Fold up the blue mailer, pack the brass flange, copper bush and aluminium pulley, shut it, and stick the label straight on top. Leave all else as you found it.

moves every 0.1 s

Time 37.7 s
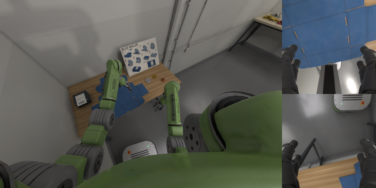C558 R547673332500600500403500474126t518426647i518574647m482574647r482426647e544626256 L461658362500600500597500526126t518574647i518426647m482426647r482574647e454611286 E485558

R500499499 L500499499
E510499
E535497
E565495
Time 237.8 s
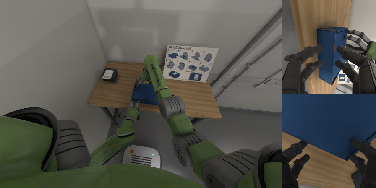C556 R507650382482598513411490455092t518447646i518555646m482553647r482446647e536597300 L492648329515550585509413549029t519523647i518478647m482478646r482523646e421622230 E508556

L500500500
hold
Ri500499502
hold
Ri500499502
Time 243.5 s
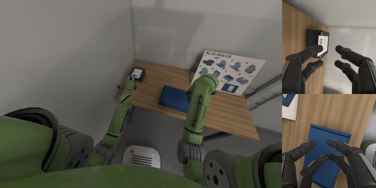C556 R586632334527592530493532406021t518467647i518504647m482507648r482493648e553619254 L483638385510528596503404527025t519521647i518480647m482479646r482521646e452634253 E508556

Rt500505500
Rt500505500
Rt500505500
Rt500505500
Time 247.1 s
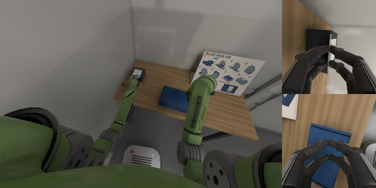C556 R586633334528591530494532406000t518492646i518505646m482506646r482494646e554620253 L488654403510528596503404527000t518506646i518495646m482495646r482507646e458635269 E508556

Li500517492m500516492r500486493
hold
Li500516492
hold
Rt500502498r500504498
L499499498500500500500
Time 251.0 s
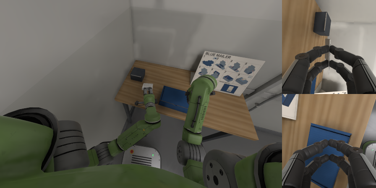C556 R586633334528591530494532406000t518493646i518505646m482507645r482493645e554620254 L512633351494527596498404527000t518506646i518495646m482495646r482506645e452633252 E508556

B499495494
Ri500497498 Lt501488495i499516492m499516492r499486494 B496483480
Rm500498499 Li499516492m499516492r499486494 B493468463
Li499516492m499516492r499486494 B491458451
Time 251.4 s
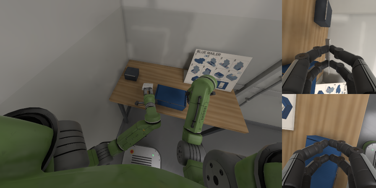C556 R588633333529591529494532406000t518493646i518506646m482507645r482493645e555620254 L514633351495528596498404528000t519506647i518495647m482495646r482507646e452633251 E508556

Rt500502499m500497500 Li499516492m499515492r499486493 B490454446
Rr500503500 Li499516492m499515492r499486493 B490457450
Li499516492m499515492r499486493 B492467461
Rm500497499r500503499 Li499516492m499515492r499486493 B496482478
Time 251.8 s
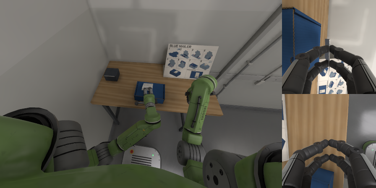C556 R584634334527592530493533406000t518493646i518506646m482507646r482493646e549620255 L510633352494527596499404527000t519506647i518495647m482495646r482507646e446633253 E508556

Li499516492m499515492r499486493
Li499516492m499515492r499486493
Rr500503499 Li499516492m499515492r499486493
Li499516492m499515492r499486493
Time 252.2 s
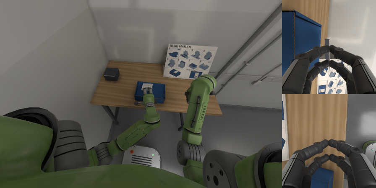C556 R586633334528591529494532406000t518493646i518506646m482507646r482493646e556620253 L513633351495528596498404527000t519506647i518495647m482495646r482507646e453633251 E508556

Li499516492m499515492r499486493
Li499516492m499515492r499486493
Li499516492m499515492r499486493
Li499516492m499515492r499486493
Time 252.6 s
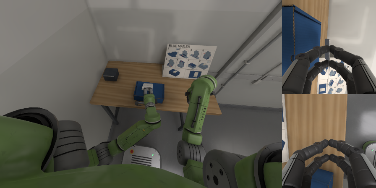C556 R586633334527591530494533406000t518493646i518506646m482507646r482493646e553620254 L512633351494527596499404527000t519506647i518495647m482495646r482507646e450633253 E508556

Li499516492m499515492r499486493
Li499516492m499515492r499486493
R497498506500500501500 L500500500
R491494533497500505500m500496499r500504499 L505500501
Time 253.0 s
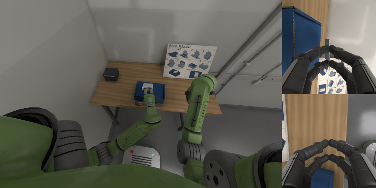C556 R585633336526592529493532405000t518493646i518506646m482507646r482493646e555620255 L512633352494527596498404527000t519506647i518495647m482495646r482507646e452633253 E508556

R483490559495500508500 L509501504
R474489570494501509500 L511502507
R468491567495501510500r500504498 L510502508
R463492557495500510500 L509501506
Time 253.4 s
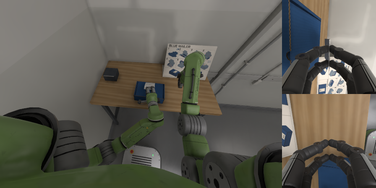C556 R574630364514597519488521403000t518493646i518506646m482506646r482494646e556605280 L517634354494527596498404527000t519506647i518495647m482495646r482507646e455633254 E508556

R458493546495500510500 L509501504
R451494536495500509500 L509501503500500500500
R447497529495501507500 L509502504
R442500524495501505500 L510501505
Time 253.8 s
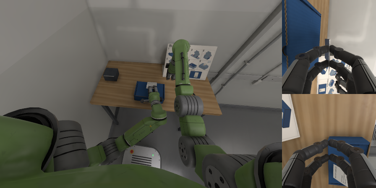C556 R554629379503599510485510402000t518493646i518506646m482506646r482494646e552591298 L521635356494527596499404527000t519506647i518495647m482495646r482507646e460633257 E508556

R438502520494500503500 L509501505
R433504517493499501500 L505501503
R436504512494500501500
R459502505497500501500i500496499m500497498
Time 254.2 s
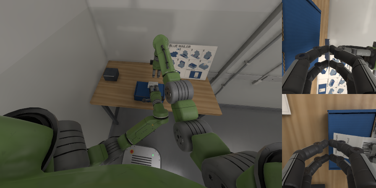C556 R528630385501600500485500401000t518493646i518506646m482506646r482494646e541580309 L523635357494528596498404528000t519506647i518495647m482495646r482507646e462633258 E508556

R485500500
hold
Rr500503499
L501499499
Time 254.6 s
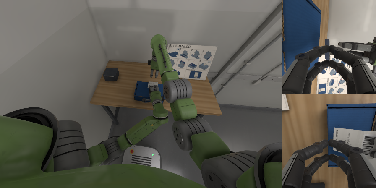C556 R527630386500600500486500401000t518493646i518506646m482507646r482494646e539579310 L523635358494527596498404527000t519506647i518495647m482495646r482507646e462633258 E508556

hold
R499500500
L500499500
hold
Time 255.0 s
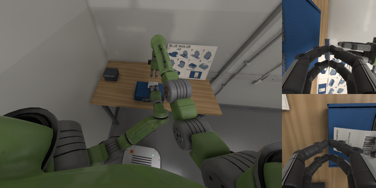C556 R527630386500600500486500401000t518493646i518506646m482507646r482494646e539579310 L523635358494528596498404528000t519506647i518495647m482495646r482507646e463633258 E508556

hold
L500501498
L500505498
L499511499
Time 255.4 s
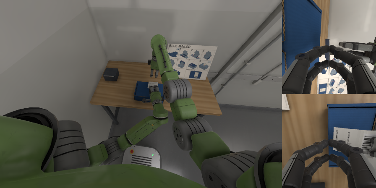C556 R527630386500600500486500401000t518493646i518506646m482507646r482494646e539579310 L523636358494528596498404527000t519506647i518495647m482495646r482507646e462633258 E508556

L499514499
R500502497 L500514498
R499516487e500520491 L500513497e499501500
R498531477500501500500e501535482 L500513497e498501499
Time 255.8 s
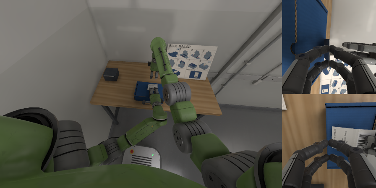C556 R527635383500600500486500401000t518493646i518506646m482507646r482494646e539582308 L523643357494528596498404528000t519506647i518495647m482495646r482507646e461634257 E508556

R498536476m500496499 L499513495e497502498
R499531483 L499511494e497502498
R500526492 L500507496e498502499
R500522497
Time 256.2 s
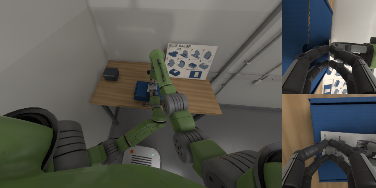C556 R526647378500600500485500401000t518493646i518506646m482506646r482493646e539594302 L523646356494527596498404527000t519506647i518495647m482495646r482507646e460634257 E508556

R500517499
R500514499
R500509499t500506498i500490496m500491496r500509496
Rt500515492i500477487m500479488r500521488
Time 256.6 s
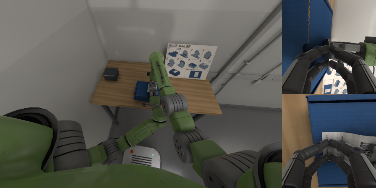C556 R526650379500600501485501401000t518494646i518505646m482506646r482494646e539596303 L523646357494528596499404528000t519506647i518495647m482495646r482506646e460634258 E508556

Rt500523486i500467478m500468479r500532479
Lt500487493i499515492m499515492r499487493
hold
Rr500530480
Rt500522487i500467479 Lt500490495i499512494m499512494r499490495
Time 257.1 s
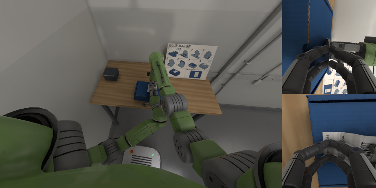C556 R526650379500600501485501401000t518495645i518505645m482505645r482495645e539596303 L523646357494528596499404528000t519506647i518495646m482495646r482506645e461634258 E508556

Rt500523488 L500499499t500497499i500504499m500504499r500497499
L500498499t500501500i500499500m500499500r500501500
L500497499t500501500i500499500m500499500r500501500
L500497499t500501500i500498500m500498500r500502500
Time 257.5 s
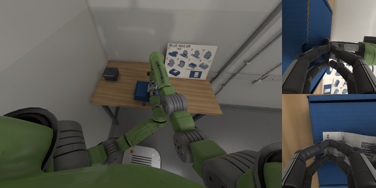C556 R526650379501600501485501401000t518496645i518505645m482505645r482495645e539596303 L523645356494528596498404528000t519508647i518493647m482493647r482508646e461634258 E508556

Rt500522487 L500497499t500502500i500498500m500498500r500503500
Ri500466478 Lt500506499i500494499m500494499r500506500
L500497500t500511499i500489499m500488499r500512500
L500497500t500514500i500484500m500482499r500516501
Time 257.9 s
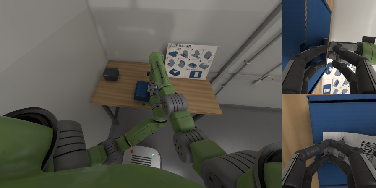C556 R526650379501600501485501401000t518496645i518505645m482505645r482495645e539596303 L523644356494527596498404527015t519517646i518485646m482484646r482516646e461634258 E508556

L500497499t500516500i500482500m500476498r500519501
L500499498t500517500i500481500m500471497r500519500
L500501498t500516500i500482500m500468496r500517500
L500503497i500484500m500469496r500510500
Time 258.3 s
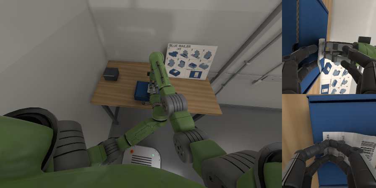C556 R526650379501600501485501401000t518496645i518505645m482505645r482495645e539596303 L523641357494527596497404527055t519537647i518466646m482468645r482538647e461634258 E508556

L501505497i500486500m500471497
L501506497i500489500m500474497
L501506496i500490500m500475498
L501506496m500475498
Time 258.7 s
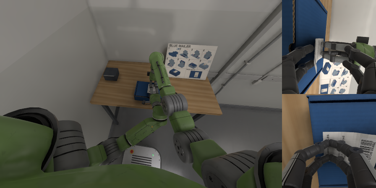C556 R526650379501600501485501401000t518496645i518505645m482505645r482495645e539596303 L523640357494527596497404527065t519540647i518459647m482460645r482540647e461633258 E508556

L501506496
L501506496m500478498
L501506496i500495499m500480498
hold
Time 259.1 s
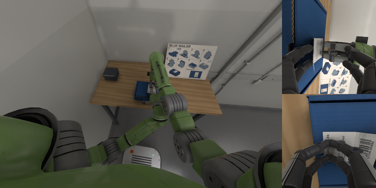C556 R526650379501600501485501401000t518496645i518505645m482505645r482495645e539596303 L523640357494527596498404527067t519540647i518457647m482456646r482540647e461633258 E508556

Li500496499m500483498
Li500497500m500484498
L501505494m500485498
L500504492i500498500m500486498
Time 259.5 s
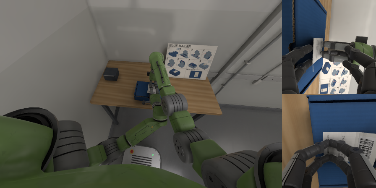C556 R526650379501600501485501401000t518496645i518505645m482505645r482495645e539596303 L523639356494527596497404527067t519540647i518457647m482454647r482540647e461633258 E508556

L500504490m500488498
R500508497499500501500 L500504488i500499500m500490498
L499504487m500491498
L499505485i500499500m500493497
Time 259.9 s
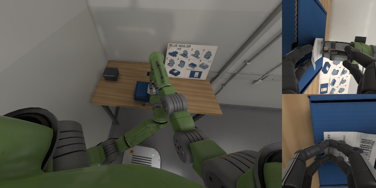C556 R526650378501600500485501401000t518496645i518505645m482505645r482495645e539596302 L522639354493526596497403526066t519540647i518458647m482455648r482540647e460633257 E508556

L499505485i500500499m500493497
L499506484i500500499m500494497
L498507481i500499500m500494497
L498507480
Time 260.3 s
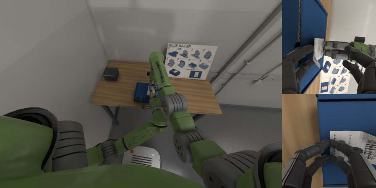C556 R526650378501600500485500401000t518496645i518505646m482505645r482495645e539596302 L522640349494526596497403526063t519540647i518461646m482460647r482540647e458634255 E508556

L499506484m500492497
L499505492i500499501m500488498
R501508499 Li500501501
Li500502500
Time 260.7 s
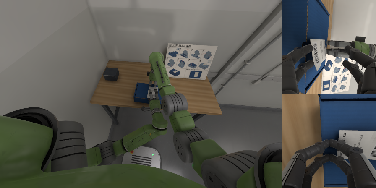C556 R526650379501600501485501401000t518496645i518505646m482505645r482495645e539596303 L522641346494527596498404527066t519540647i518458647m482459645r482540647e456634255 E508556

R501507498 Lm500491500
R501500498 L500501500499500500500
R501493499 L499498499498500500500m500491501
R500486499 L499498499497500501500
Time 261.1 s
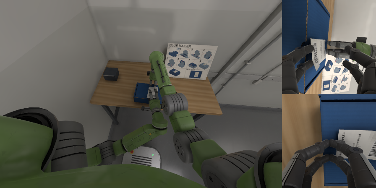C556 R526648378500600500485500401000t518496645i518505646m482505645r482495645e539595302 L521640346494529595497404529064t519540647i518460647m482457645r482540647e456633254 E508556

R500482498 L500499499497500501500m500493501
R500488496 L500499501m500495501
R501494495500501500500 L500499503498500500500m500497501
R501498494 L500499506497499500500m500499501
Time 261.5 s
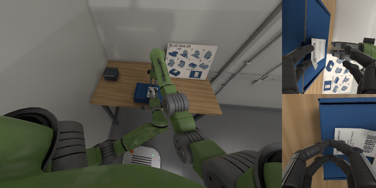C556 R526644377500600500484500401000t518496645i518505646m482505645r482495645e539593302 L521640347494533594498406533064t519540647i518460647m482454647r482540647e457633255 E508556

R501498495 L500498508m500500501
R501499495t500519489i500470481m500473483r500527483 L500498507499499500500m500502500
R501498495500501500500t500513493i500479488m500482490r500518490 L500498505m500503500
Rt500505497i500489495m500492496r500508496 L500498503500499500500m500503500
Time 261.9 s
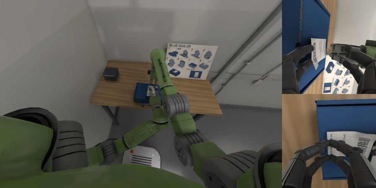C556 R527643375500600500483500401000t518495646i518505646m482505645r482495645e540594300 L521639350493535594497406534064t519540647i518460647m482456647r482540647e459632256 E508556

Rt500500499i500497498m500500499r500500499 Lm500503500
Rt500500499i500497499r500500499 Lm500503500
Rm500500499r500500499 Lm500503500
Ri500497499 Lm500503500
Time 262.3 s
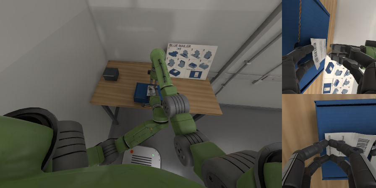C556 R527643375500600500483500401000t518492646i518506646m482507645r482493645e540594300 L521639350492534594497406534064t519540647i518460647m482459647r482540647e459632256 E508556

Rm500499500
R500499498m500498500 Lm500502499
Rr500502500
hold
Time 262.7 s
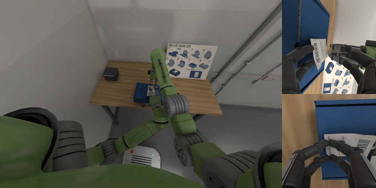C556 R527643375500600500483500401000t518492646i518506646m482507645r482493645e540594299 L521639350492534594497406534064t519540647i518460647m482462646r482540647e459632256 E508556

Rm500498499 Lm500499500
hold
Rm500497499
Rr500503499 Lm500499500
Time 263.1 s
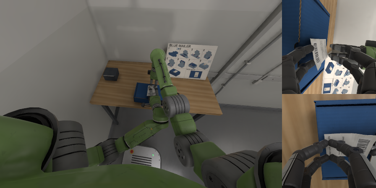C556 R527643375500600500483500401000t518492646i518506646m482507645r482493645e540594299 L521639350492534594497406534064t519540647i518460647m482461646r482540647e459632256 E508556

Lm500499500
R499501497496500501500 Lm500498500e499494500
R498505493489500502500
R497509491485500502500 L500500499
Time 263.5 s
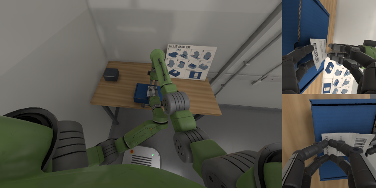C556 R526647373498599490483490402000t518492646i518506646m482507645r482493645e540592302 L521641350492534594497406534064t519540647i518460647m482460646r482540647e459632256 E508556

R497513490484500502500
R498511493488500502500m500497499e500490518 Lm500500501e501499500
R500510495r500503499e501502509
R500508497e501508503 Le500500500
